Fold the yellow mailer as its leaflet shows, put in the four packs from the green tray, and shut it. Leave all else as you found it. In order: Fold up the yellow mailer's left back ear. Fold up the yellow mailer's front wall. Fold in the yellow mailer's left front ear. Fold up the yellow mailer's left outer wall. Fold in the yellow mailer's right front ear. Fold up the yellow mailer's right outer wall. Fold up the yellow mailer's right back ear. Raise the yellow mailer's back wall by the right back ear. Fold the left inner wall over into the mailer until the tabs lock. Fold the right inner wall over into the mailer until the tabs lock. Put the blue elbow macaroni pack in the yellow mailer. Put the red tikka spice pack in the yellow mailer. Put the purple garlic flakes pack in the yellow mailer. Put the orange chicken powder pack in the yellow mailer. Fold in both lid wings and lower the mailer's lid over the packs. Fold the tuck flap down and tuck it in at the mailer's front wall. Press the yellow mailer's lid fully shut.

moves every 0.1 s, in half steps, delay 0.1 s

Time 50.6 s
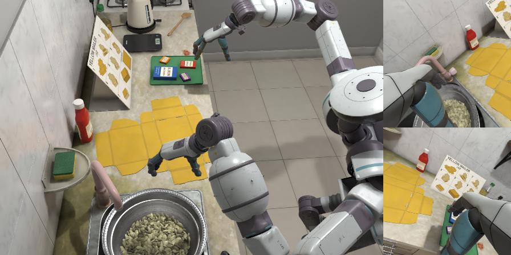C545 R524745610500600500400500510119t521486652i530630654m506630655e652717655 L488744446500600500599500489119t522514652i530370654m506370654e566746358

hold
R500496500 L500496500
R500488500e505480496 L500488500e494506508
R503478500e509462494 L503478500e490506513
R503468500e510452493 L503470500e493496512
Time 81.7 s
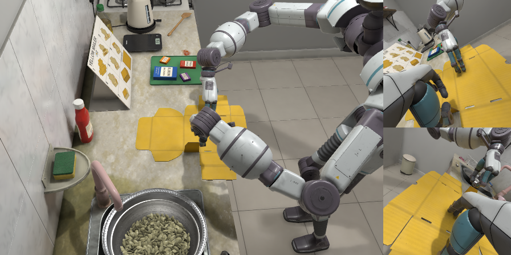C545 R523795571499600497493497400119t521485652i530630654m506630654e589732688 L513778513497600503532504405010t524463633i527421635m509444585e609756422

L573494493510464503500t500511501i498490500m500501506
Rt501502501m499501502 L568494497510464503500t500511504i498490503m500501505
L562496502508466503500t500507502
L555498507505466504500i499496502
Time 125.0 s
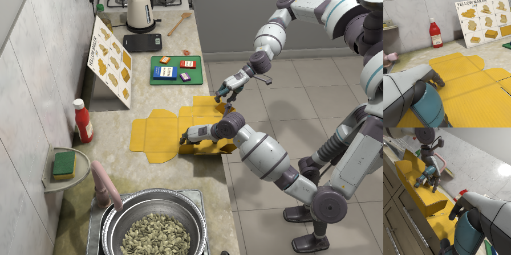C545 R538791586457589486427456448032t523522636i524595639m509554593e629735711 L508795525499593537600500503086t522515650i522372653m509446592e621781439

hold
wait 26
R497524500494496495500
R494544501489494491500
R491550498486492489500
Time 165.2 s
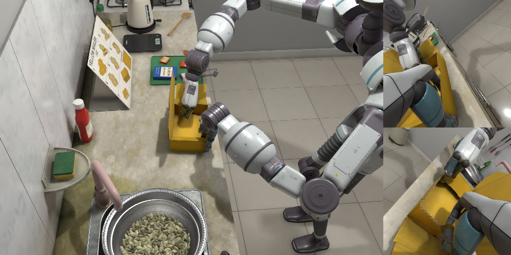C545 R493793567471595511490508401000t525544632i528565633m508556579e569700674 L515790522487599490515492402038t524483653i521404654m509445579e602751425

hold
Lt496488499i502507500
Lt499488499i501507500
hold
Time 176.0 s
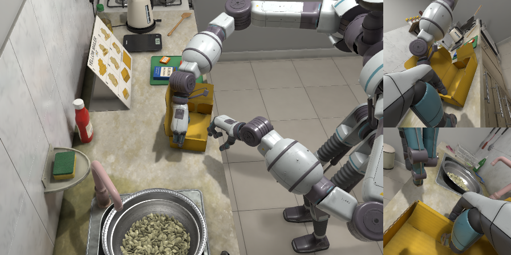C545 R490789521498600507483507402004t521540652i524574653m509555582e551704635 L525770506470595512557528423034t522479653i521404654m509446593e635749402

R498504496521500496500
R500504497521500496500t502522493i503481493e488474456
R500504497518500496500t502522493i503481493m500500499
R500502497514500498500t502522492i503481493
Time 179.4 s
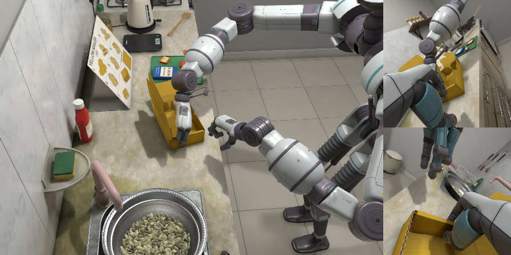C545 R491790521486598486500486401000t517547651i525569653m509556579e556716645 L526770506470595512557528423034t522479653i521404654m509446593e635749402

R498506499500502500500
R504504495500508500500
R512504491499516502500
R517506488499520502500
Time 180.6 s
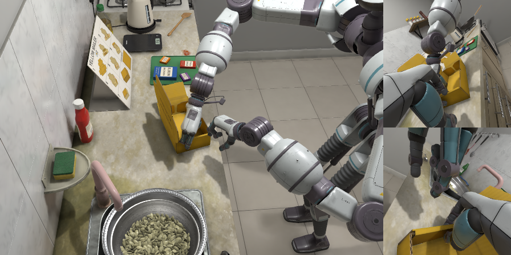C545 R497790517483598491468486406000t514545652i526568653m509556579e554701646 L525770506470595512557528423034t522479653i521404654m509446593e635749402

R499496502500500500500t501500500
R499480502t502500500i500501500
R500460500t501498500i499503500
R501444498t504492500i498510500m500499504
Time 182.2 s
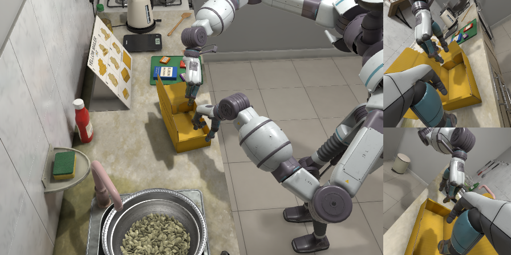C545 R500762565483598489502489401035t521521653i521597655m508555592e575696683 L509769517479597486561502421034t522479653i521404654m509446593e605750420

R507492593501502498500t500489500i500511500e550502553 L494496505496500499500
R506494575501502498500t500489500i500511500e539500538
R502496550t500492500i500506500e528500526
R501500526e513500513
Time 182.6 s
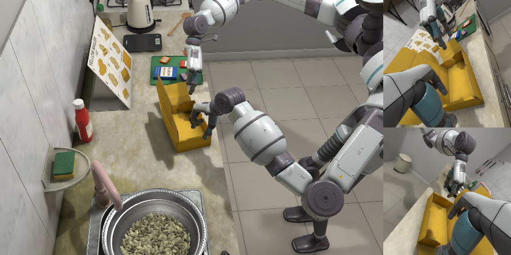C545 R500760581482598489501489401055t521507653i521610655m508554593e584696692 L509768517479597484561500421034t522479653i521404654m509446593e603749422

R500506510
hold
hold
hold
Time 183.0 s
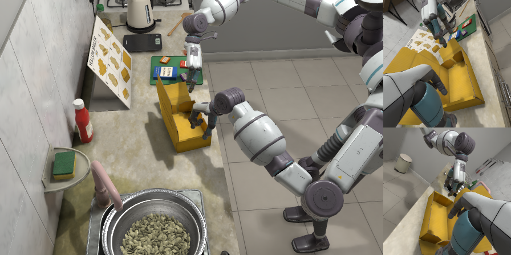C545 R500760583483598489501489401056t521506653i521610655m508554593e584697693 L509769517480597484561500421034t522479653i521404654m509446593e603749422

hold
L502498501
R500500500
hold
L500500500
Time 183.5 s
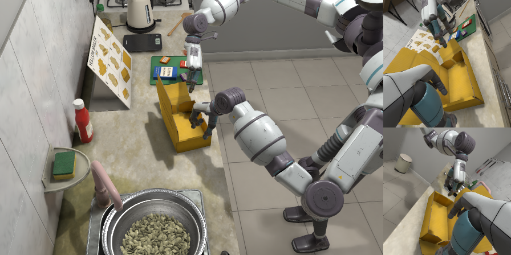C545 R500760583483598490501490401056t521506653i521610655m508554593e584696693 L509768518480597484561500421034t522479653i521404654m509446593e603749422

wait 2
L491502511504490498500t500504500i500496500
L484504521508480496500t500508500i500493500
L481506528508476493500t500510500i500490500
L481506528509476492500t500511500i500490500
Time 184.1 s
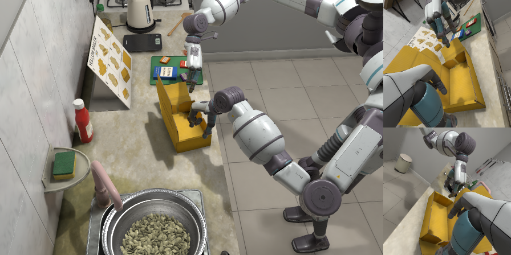C545 R501760582483598490501490401056t521506653i521610655m508554593e584696693 L507769520483598486568501427042t521485653i521399654m509446593e600751426

R500500500 L481506528510476493500t500509500i500492500
L479506527509474494500t500505500
L479506527509474494500
L481506528509476494500
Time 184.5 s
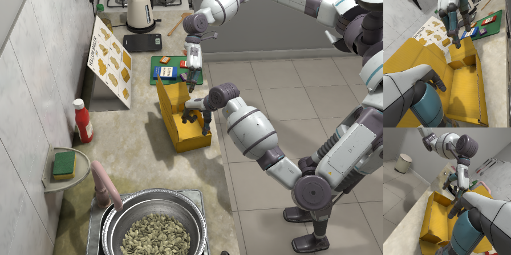C545 R501760582483598490501490401056t521506653i521610655m508554593e584696693 L502770527491599491581502441056t521494653i521390655m509446593e596755434

L482508524509478494500
L483510522508480493500t500501500
L487512520506482495500t500504500i500496500
L489516517505484496500t500507500i500492500
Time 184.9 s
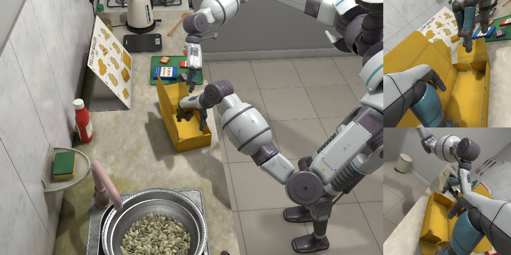C545 R501760583483598490501490401056t521506653i521610655m508554593e584696693 L499772532498600497590501455057t521495653i521389655m509446593e593758441

L492520514504486498500t500510500i500490500
L493522510504490498500t500511500i500490500
L495524506503494500500t500508500i500493500
L496528505502496501500e506508502
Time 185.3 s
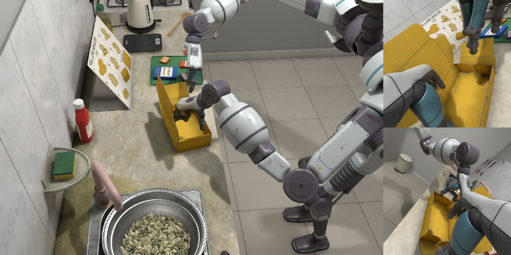C545 R501760583483598490501490401056t521506653i521610655m508554593e584696693 L497777535500600501593500464077t521508653i521376654m509446593e593761444

L498532503500498500500
L500532500
L502532501
L500532500
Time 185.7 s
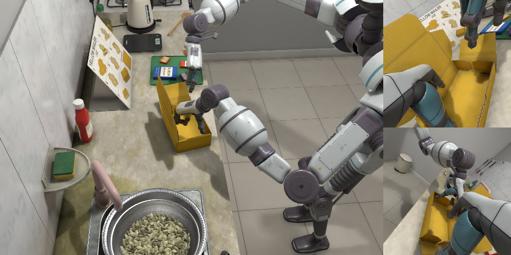C545 R501760582483598490501490401056t521506653i521610655m508554593e584696693 L497783535500600501594500465079t521510653i521376654m509446593e595763444

L500532500
L500534500
L500532500
L500528500
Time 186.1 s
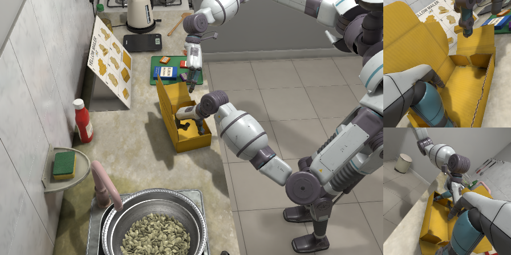C545 R501760582483598490501490401056t521506653i521610655m508554593e584696693 L497791535500600501594500465079t521510653i521376654m509446593e597766445

L500526500
L503524500500502500500
L511514496500514500500
L522514491500526500500
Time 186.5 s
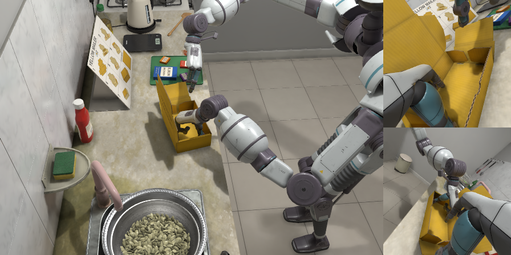C545 R501760583483598489501490401056t521506653i521610655m508554593e584696693 L497794536500600501593501463079t521510653i521375654m509446593e599767444

L520520490500524500500i501499500
L512526491500516500500
L506526495501510498500i502499500
hold
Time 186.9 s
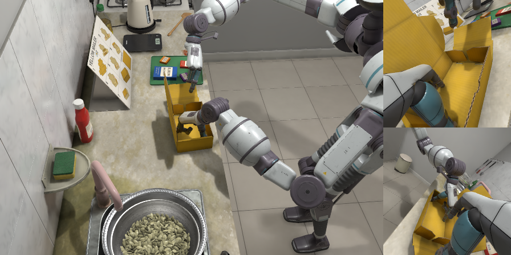C545 R501760583483598489501490401056t521506653i521610655m508554593e585696693 L500795535500600500587500450080t522510653i520374654m509446593e600765441

L501526496502502501500
Lt498500500
R495500504
R489502521496500505500 Li503500501
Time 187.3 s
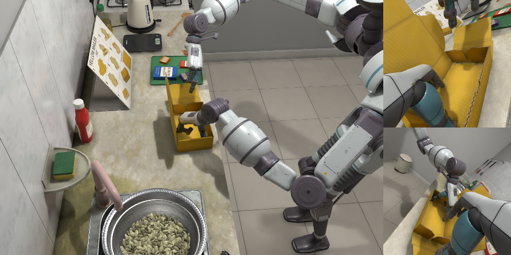C545 R501760583483598489501490401056t521506653i521610655m508554593e585697693 L500795534500600501587500450080t522510653i521374654m509446593e600766441

R479506544494496508500
R471510574490492513500 Lt497500500
R463512595489492517500e543524533 Li502502501
R458514604488492519500e542524530
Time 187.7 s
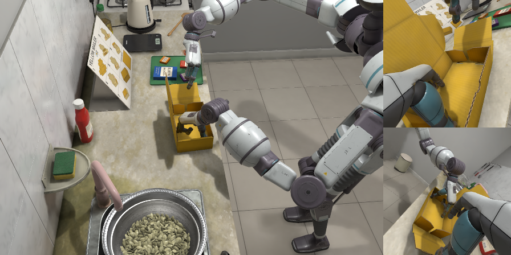C545 R496762594476596483506484401056t521506653i521610655m508554593e592702699 L500795534500600501587500450080t523510653i521373653m509446593e600766441

R457514603487490520500e539528525 Lt496500499
R460528595488490519500e528530516
R464540580491492516500 Li502502501
R475558546496496509500
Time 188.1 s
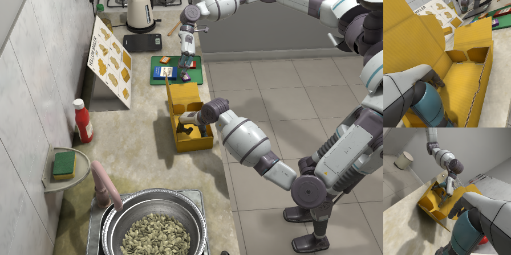C545 R487766615465589472516476404056t521506653i521610655m508554593e598708702 L500795534500600501587500450081t522511652i521373654m509446593e600765441

R483572512
R492566484 Lt497499501
R496548472t500503500e490512490
R498518466500502503500t500505500i500496500e494500495 Lt496498501i502502501
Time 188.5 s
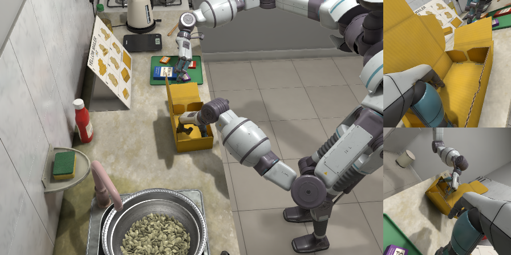C545 R484779617463588470517475405056t521506653i521610655m508554593e596714700 L500795535500600501587500450081t522511652i521374654m509446593e600765441

R500492464499502504500e499496502
R502478461496502505500i500496500e500494503
R502474454496502505500t500503500i500499500m500500499
R499472449495502506500t500507500i500495500m500500497 Li503502501
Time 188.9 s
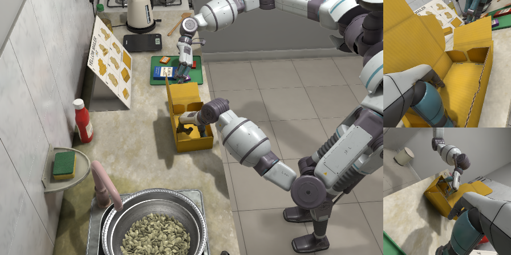C545 R485777609459586470517474405049t521510653i522606655m508554593e596713700 L500795535500600501587500450080t521510653i521375654m509446593e600766441

R499480449495500506500t501511500i501490500m500499496
R502484448495502506500t501512499i501489499m500500496 Lt497498500
R501484446495502506500t500509499i500492499m500500496
R501488446494502508500t500511499i500491499m500500496e492498494
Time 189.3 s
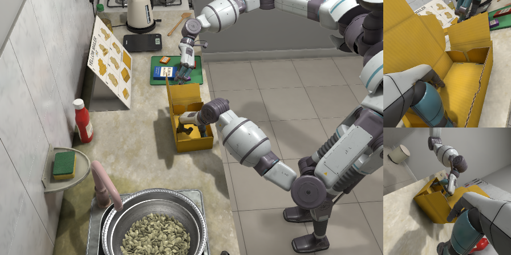C545 R486772598455583467516472405032t522523653i522595654m508554588e595714699 L500795534500600501587501450081t521511653i522375654m509446593e600766441

R500492444494502508500t500510499i500491499m500500496 Li502502501
R500496444494502508500t501509499i501492499m500500496
R500504444494502508500t500493501i499505501m500501508 Lt497497501
R500506444492502507500i499509502m500501508
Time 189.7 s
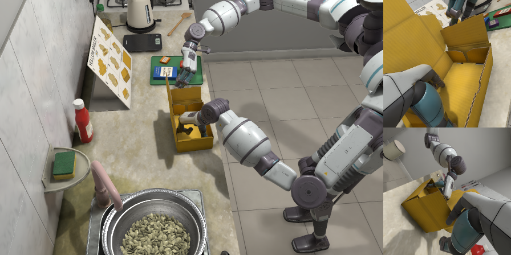C545 R487770586450579465517469406016t522533652i523584653m508554584e592715697 L500795534500600501587500450081t521511653i522374654m509446593e600766441

R500508447494504505500t499492501i499509501m500500507 Lt497496501
R499520452492504507500i499505500e490520487 Lt497496500
R497530455490502507500t500503500i499500500e491532486
R498544460491502506500t500504500i500499500e496548482
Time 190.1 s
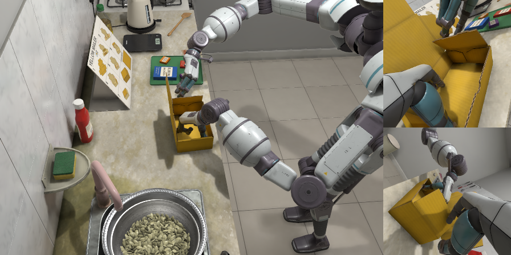C545 R487772575445574462516464408028t521524653i522591654m508554592e590720694 L500795534500600501587500450080t521511653i522374654m509446593e600766441

R494550468492502504500t500507499i500495499m500500498e501552483 Li501502501
R496548479496502505500t500510499i501491499m500499496
R499546492505502504500t501507499i501493499 Lt497494501
R500540500513500500500t502507499i501492499m500500496
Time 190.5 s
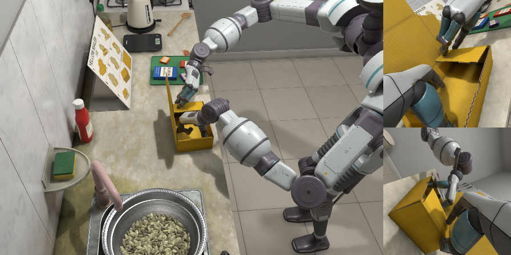C545 R488780569442571459516461409017t519533652i522586654m509553589e590727691 L500795534500600501587500450081t521511652i521374654m509446593e600766441

R497542498518496493500m500500496 Lt498493501
R495540496524496491500t504506500i501492499m500500496
R496536495531496489500t505505500i501493499m500500496e450420477
R495536494536496490500m500500496e441406465
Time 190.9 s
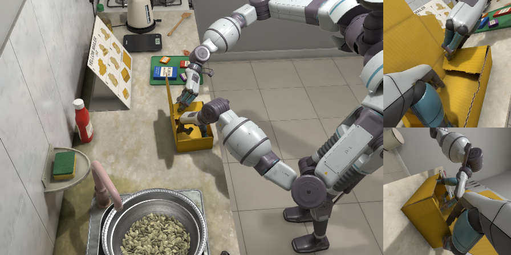C545 R488785570444577469517474405009t515539650i523583654m509553585e583715689 L501795535500600501587500450081t520511652i521374654m509446593e600766441

R495536494537498488500m500500496 Lt499494501
R495530494537498488500t506505500i501495499m500501497 Li503503501
R495526496536498490500i500496500
R496522499523500493500m500502499 Lt499494501
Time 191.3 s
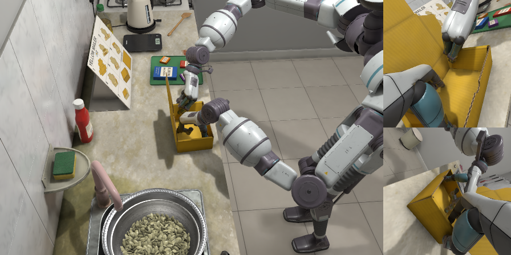C545 R488788569448585489517498402007t516538651i524576652m509554580e573697680 L501795534500600501587500450080t521510652i521374654m509446593e600765441

R496520502t506507500i500497500m500502499
hold
Rt506508499i501496499
Rt506511498i501493498
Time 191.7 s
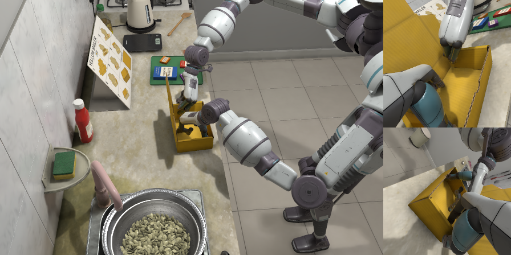C545 R488788570449586495517504402007t517539651i524576653m509556579e571694678 L501795534500600501587500450080t521510652i522375654m509446593e600765441

R496520502t507520494i503483494m500499501
R496518505t507526492i504478492
R495516506t507526491
R497516508t507527491i504477491m500501500
R496514505e497496498
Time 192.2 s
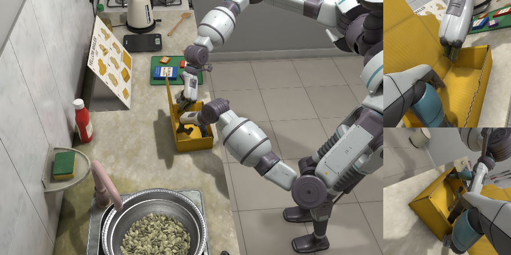C545 R487788570449586495517504402004t518541651i524574653m509555579e572695678 L501795534500600501587500450080t521510652i522375654m509446593e600765441

R496514505
R498514506495500496500
R498514506485500496500t506525491i504479492 Li501502500
R499514504479498494500t506523492
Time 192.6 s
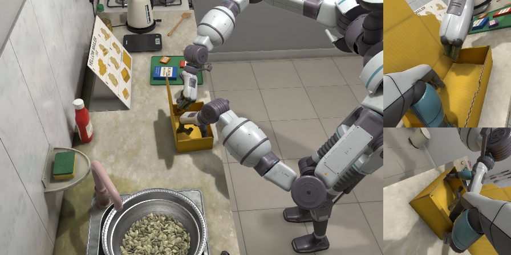C545 R487788571450586492517501401000t518545650i525569651m509556579e573698681 L500795534500600501587501450080t521511652i522376654m509446593e600766440

R499514504476498495500m500500499
R498516503476500495500
R498518503476500495500i502480491
R498518503478498496500 Li502499499
